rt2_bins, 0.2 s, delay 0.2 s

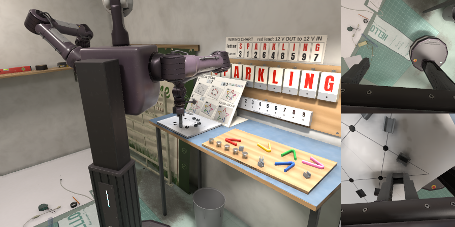R 430 -107 33, 0 0 -100, -92 -40 0, 19. L 327 462 332, 0 0 -100, 0 -100 0, 110. Base. Camera -777 -601 571, 86 40 -33, 40 -91 -5

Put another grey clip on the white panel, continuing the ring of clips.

0 128 128 127 128 128 128 176 128 128 128 128 128 128 0 128 128 128
